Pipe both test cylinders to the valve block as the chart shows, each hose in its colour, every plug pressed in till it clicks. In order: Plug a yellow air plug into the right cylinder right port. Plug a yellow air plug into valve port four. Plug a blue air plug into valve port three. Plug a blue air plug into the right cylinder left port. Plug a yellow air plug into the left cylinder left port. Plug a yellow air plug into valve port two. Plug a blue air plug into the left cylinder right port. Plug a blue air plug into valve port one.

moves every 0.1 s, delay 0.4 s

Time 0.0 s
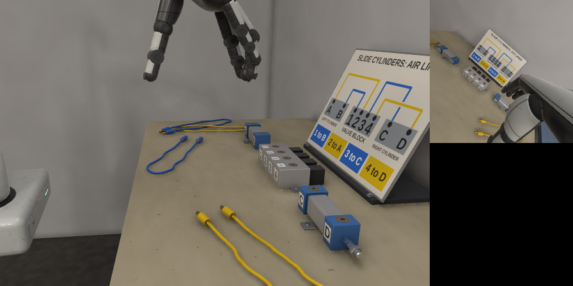C516 R493515413500600499597500526136t521485675i530648677m506649678r482650673l460647646e363451429

hold
Ri499500500m500497500
Ri497500500m500473498r500485502l500497502
Ri494500500m501438479r501441491l502469509
Ri493500499m502423446r502416458l509424494
Rm503444439r503429424l511413454
Rm502476456r501467433l506445432
R500500500m501495483r501494465l502484452
Rm500498491r501500492l499503479
Ri499501500m500500494r501500498l501501494
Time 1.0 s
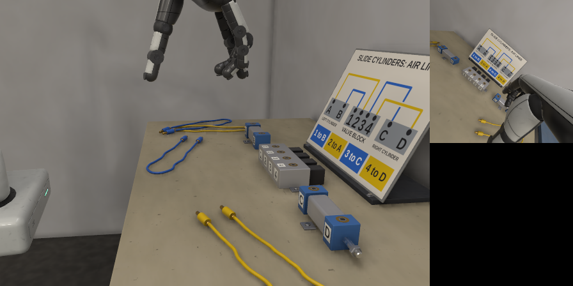C516 R493515413500600499597500525104t521484675i523646677m507573640r484573647l466589650e363451429

R503502504500499500500t500506501i499496500m500500495l501501495
R508506511501498501500t500511501i500490500
R515511518502495502500t500513501i500488500
R521514524503491504500t500513500i500489500
R527516529504486505500t500513500i500488500
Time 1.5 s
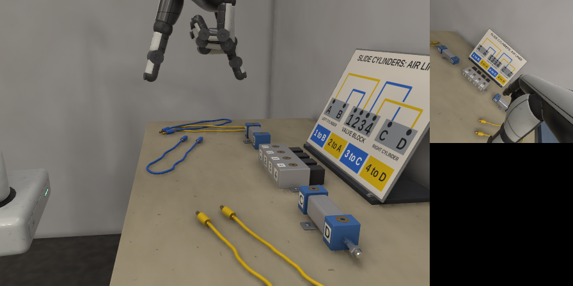C516 R493515413500600499597500526097t521484675i522643678m508561607r486557595l469555587e363451429

R531518533504482506500t500513500i500488500
R532520535505479506500t500513500i500489500
R532520536506479506500t500512500i500488495
R532520536507479505500t500510499i500488489
R532521536507479504500t500509494i501488482
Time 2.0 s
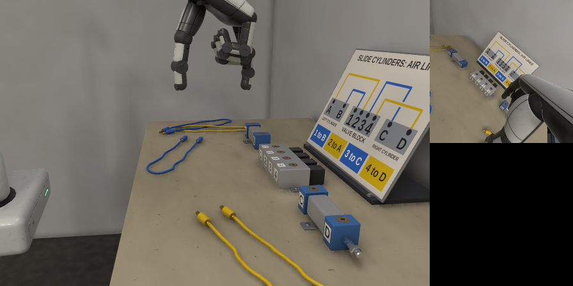C516 R502521424494600502592505539070t522503676i521627678m509562606r486557594l470555585e376451425

R531521536507480503500t500510486i502489484
R529521536507481503500t501509484i502490490
R526520534507482502500t500503491i502490496
R524519531507484501500t501505491
R521516527506488500500t502509494i501494500
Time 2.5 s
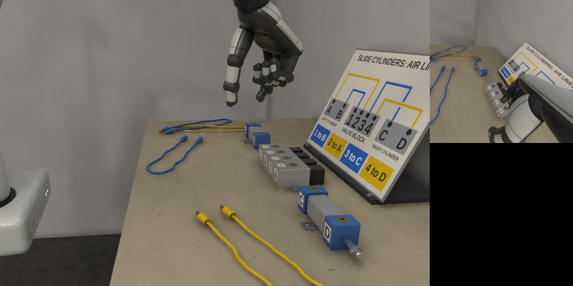C516 R521534446479598506565509575038t522523673i522603663m509562606r486557594l470555585e417463423

R518514524504491499500t502511495i500495500
R514511520503495498500t501509498
R510509516
R506506510502500498500t500502500
Rt500501500
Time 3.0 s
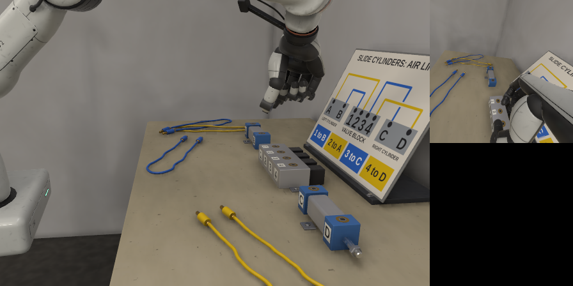C516 R533543462473596508541504591022t523533656i525592657m509562605r486557594l470555585e438479426

R500499500t500501500
Rt500499499i500498499
R499499500500500500500t501503499i501495498m500500498r500501498l500500498
Rt500501500i500499500m500501500r500501500l501500500
Rt501504499i501497499m500500499r500501498l500500499
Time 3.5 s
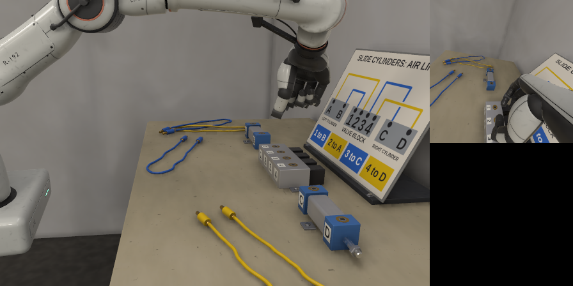C516 R539548470474596510536500593012t524542655i525589657m509561605r486557594l470555585e444487428

Rt500501501i500502501m500500502r500500501l500500501 B498498500
B493491500
B486481500
Rl501500500 B479471500
B473463500
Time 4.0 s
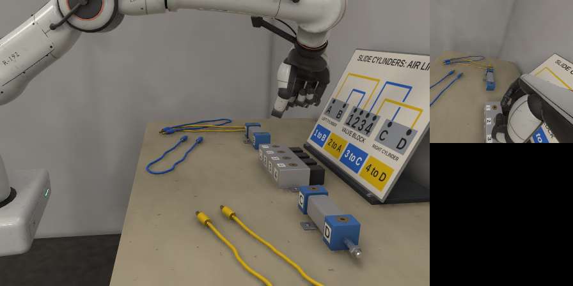C516 R539548470475596510536500593008t525545654i525587656m509562604r486557593l470555584e444487428

B467456500
B464452499
B463450499
B463450500
B464451500
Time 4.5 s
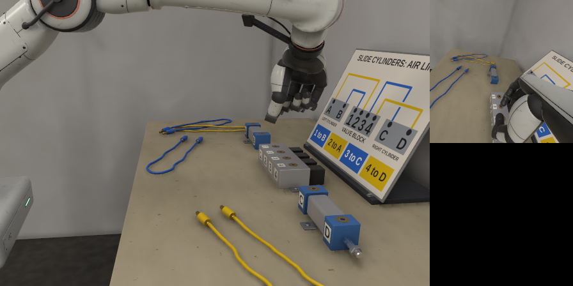C516 R531548450475596510536500593009t525545655i525589657m509561606r486557594l470555585e436487408

B467455499
B471461499
B477469500
B483477500
B491487500
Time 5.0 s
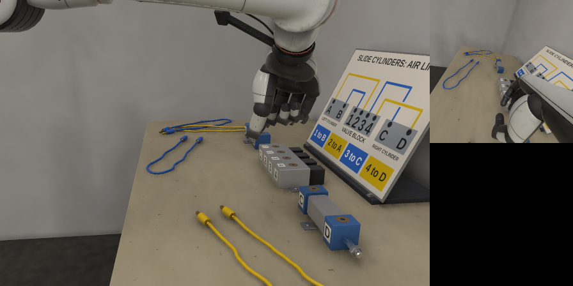C516 R519548419475596510537500593009t525545655i525589657m509561606r486557594l470555585e424487377

hold
hold
hold
hold
hold
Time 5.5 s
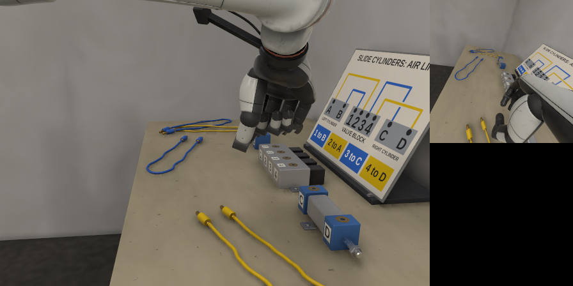C516 R514548406475596510537499593009t525545655i525589657m509561606r486557594l470555585e420487365

hold
hold
R501507498t500495500i499505500
R504517497t500494500i499506500
R506529495500501499500
R506535495
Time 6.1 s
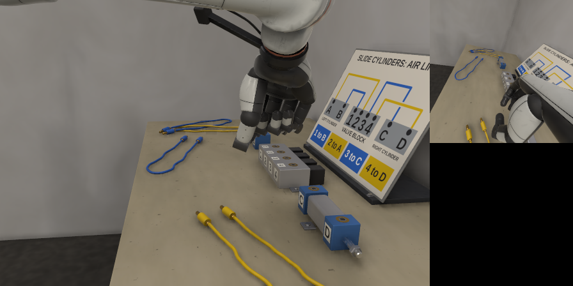C516 R514548407475596510537500593009t525545655i525589657m509561606r486557594l470555585e420487365

R502537496
R499537498500500498500
R496531499
R494524501500500499500
R493517502500500500500
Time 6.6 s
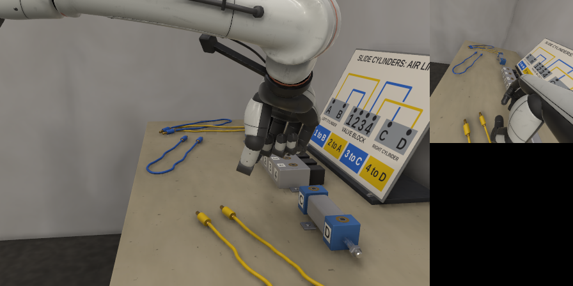C516 R517561405475596510537500593017t524539655i524594657m509561606r486557594l470555585e422491365

R494511502
R495505501500500500500
R497502500
R498501500
hold
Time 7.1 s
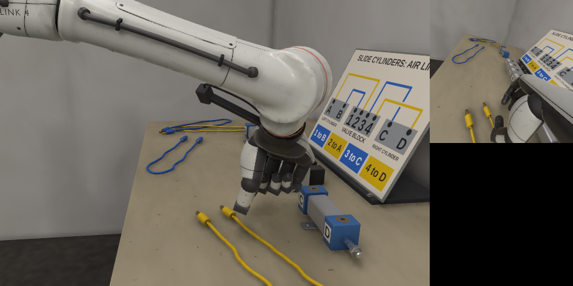C516 R515575405476596510537500593017t525539655i524594657m509561606r486557594l470555585e422491365

hold
R499498500
hold
hold
hold
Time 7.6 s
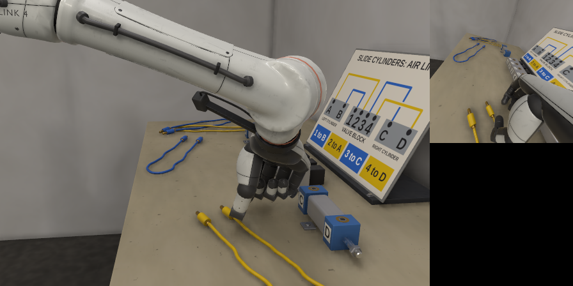C516 R514578406476596510537500593017t525539655i524594657m509561606r486557594l470555585e422491365

R498498500
hold
hold
hold
R492500503500499501500
R485500506
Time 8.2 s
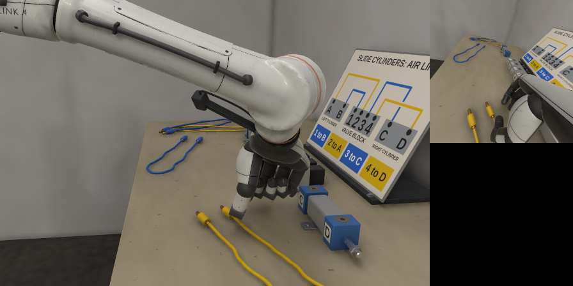C516 R513577406476596510537500593017t525539655i524594657m509561606r486557594l470555585e422490365

R482500508500499500500
R483500507
R489504504
R496507501
R500508500
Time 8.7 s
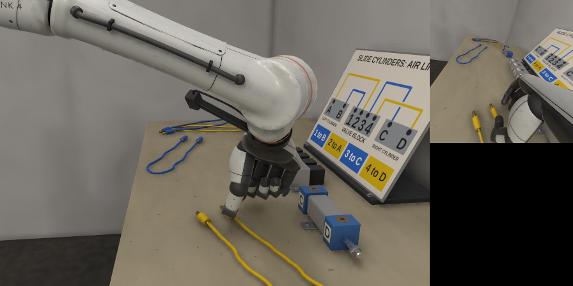C516 R509577408475596510536500593017t525539655i524594657m509561606r486557594l470555585e420488366

R500508499
R499506499
R500504500500502500500
R506502501501511501500
R512500502502521502500
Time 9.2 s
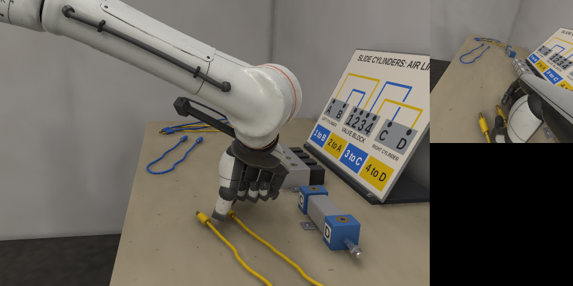C516 R506581409475596510535500594017t525539655i524594657m509561606r486557594l470555585e418485366

R514499500504527504500
R513499499506530505500
R512499498508531506500
R509499497510531506500
R507500495511531507500
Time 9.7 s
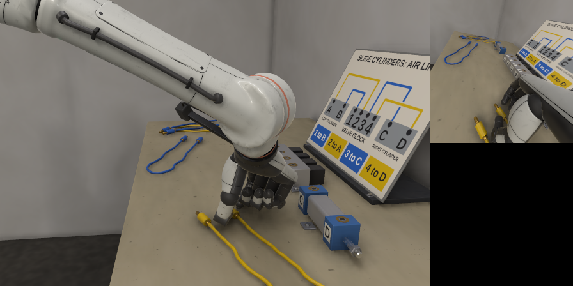C516 R510583410474595517555499584018t525539655i524595657m509561606r486557594l470555585e417484366

R504500493510529506500
R499497494506518504500
R496492495t500506500i500497500
R499487489i500495500
R502485482i501495500
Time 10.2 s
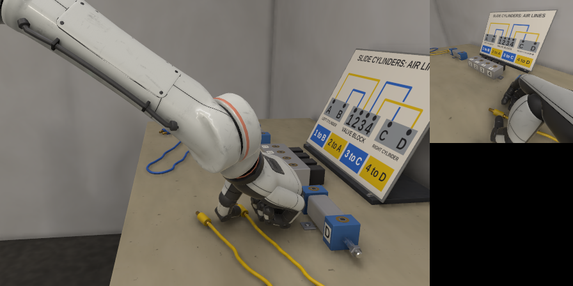C516 R516582411480586547591499540018t525539655i524595657m509561606r486557594l470555585e412478364

R503489481t500504498i500497498m500500499r500500499l500500499
R503495486t500498500i500498500m500501500r500500499l501500500
R501498493t500498499i500497499l501500500
R500499498t500504498i501491497m500500497r500501497l500501497
Rt500501500i500498499m500500501r500500501l500500501
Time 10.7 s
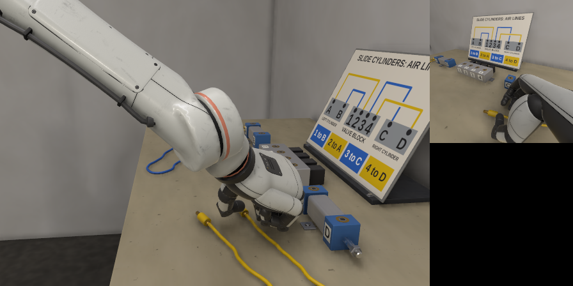C516 R516577404484584552595500530010t525545655i525590657m509561606r486557594l470555585e408474361

R499499500i500502501m500500501r500500501l500500501
R499499501
R496502506500497499500t500499501
R494506511500494499500
R494507512500495499500
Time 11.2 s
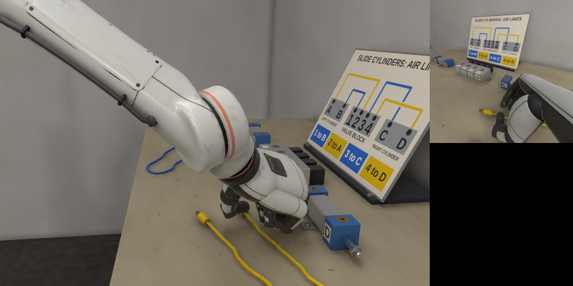C516 R517577402483584552595500531005t525547653i525585655m509561604r486557593l470556584e408474360

R495506510
R495507509
R495508509
R496508508
R497505504
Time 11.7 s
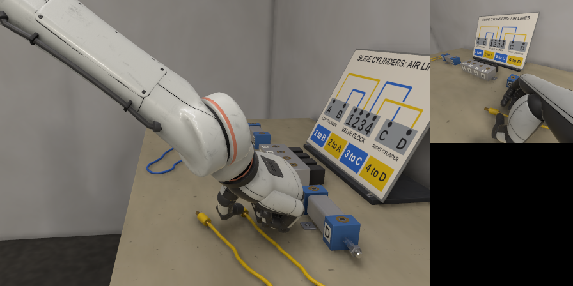C516 R515580406481584550593499537009t524545655i525589656m509562605r486557594l470556585e409475361

R498502501
hold
Rt499499501
Rt499505500i500495500
hold
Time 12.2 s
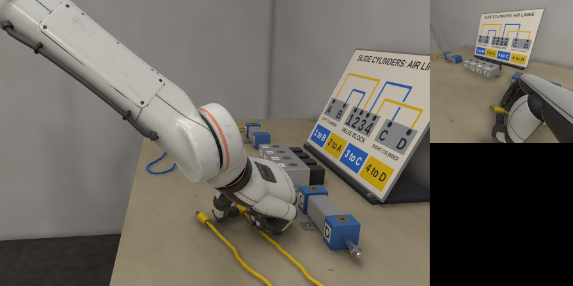C516 R513583410481584551593499537008t525546654i525589656m509562605r486557594l470556585e410476363

Ri500495500
Rt499502501i500495500
Rt499497501i500500501
Rt500505497i501493496m500500498r500500498l500500498
Rt501513493i503486492m500499495r500500496l501500496
Rt502520490i504481489r500500496
Rm500500495r500500496l501501496
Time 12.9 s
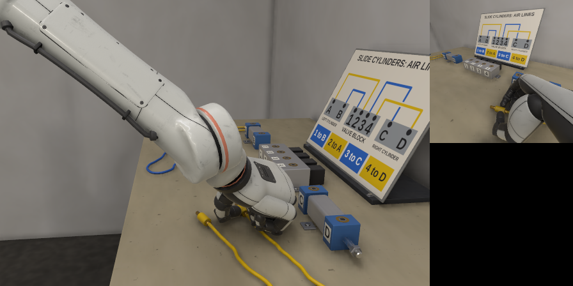C516 R513583410481584551593499537002t525550654i525584657m509562605r486557594l470556585e410476363

Rt502520491i503482490m500500495r500500496l501501496
Rr500500496
Rm500500496r500501496l500501497
Rm500500496r500501496l500501497
hold
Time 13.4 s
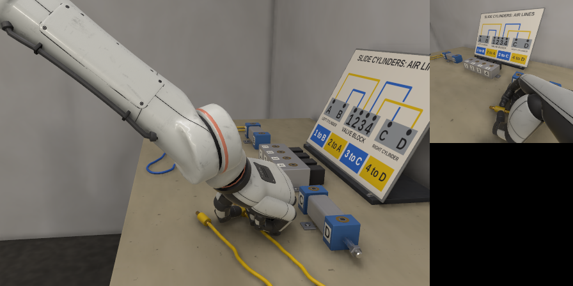C516 R513583410481584551593499537000t525551653i529581655m509561600r486557589l470556580e410476363

Rm500501496r499501496l500501497
hold
hold
R500491500499500499500m500502498r500502499l500501499
R500482500498500498500
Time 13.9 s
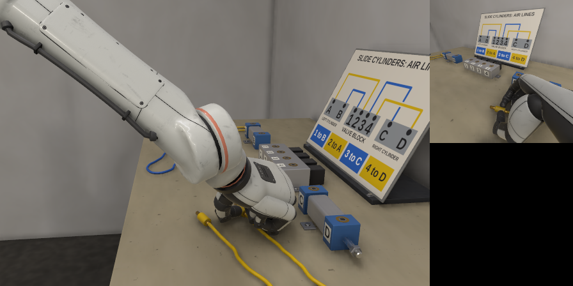C516 R513583410481584551593499537000t525552653i526581655m509561593r486558583l470558575e410476363

R501474500493499497500t502518492i503483492r500502499
R502472500487498496500t502515493i503485493r499502499l500500499
R505471501481498494500t503518491i504483491
R505474501478498492500t503520490i504481489
R506476501478498491500l501500500
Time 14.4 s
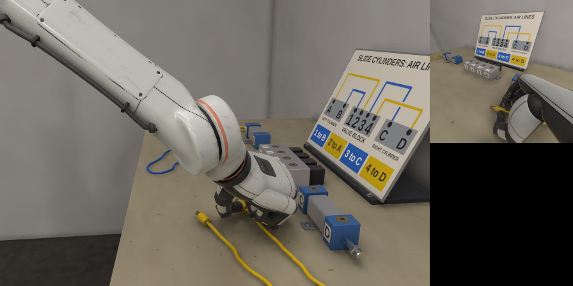C516 R514580410482585549593498536000t525552653i526581655m509564589r486560580l469559573e408474363

R507479500479498491500t503522488i498480488
R508481499479498491500t504522489i503480489
R508483498480498490500
R509485497481498489500
R510488495481497490500
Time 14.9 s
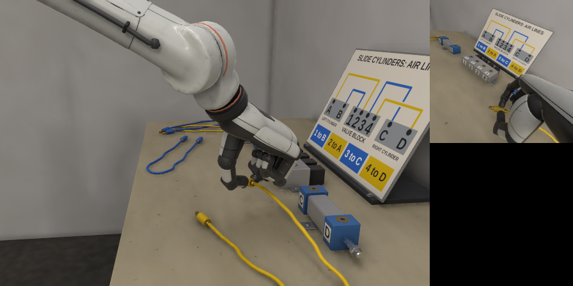C516 R517567409492598519592500539000t524552654i527580656m509564589r485561579l468559572e398466369

R511491495482497490500
R511492494482497490500
R511494494483497489500
R512495493484497489500
R512498492485496490500
